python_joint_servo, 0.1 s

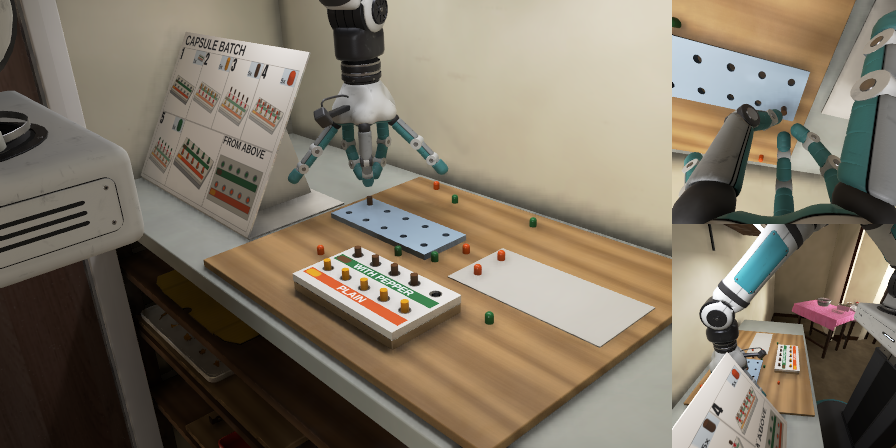R joints -19 52 85 0 43 -31, 637 196 74, 0 0 -100, 64 77 0, 18, tips 0 -17 147, 113 -37 129, 10 14 147, -10 14 147, -113 -37 129. Torso joints 807. Base. Camera 2 -589 451, 53 74 -41, 79 -61 -8
arm.servo_j([-0.327, 0.916, 1.480, 0.000, 0.743, -0.547])
arm.gripper.move(0.018)
arm.move_thumb(0.000, -0.017, 0.147)
arm.move_index(0.113, -0.037, 0.129)
arm.move_middle(0.010, 0.014, 0.147)
arm.move_ring(-0.010, 0.014, 0.147)
arm.move_little(-0.113, -0.037, 0.129)
torso.move(0.807)
base.move(0.000, 0.000, 0.000)

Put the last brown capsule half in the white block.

arm.servo_j([-0.327, 0.943, 1.470, 0.000, 0.727, -0.546])
arm.move_thumb(0.000, -0.018, 0.147)
arm.move_middle(0.011, 0.014, 0.147)
base.move(0.000, 0.000, -0.001)
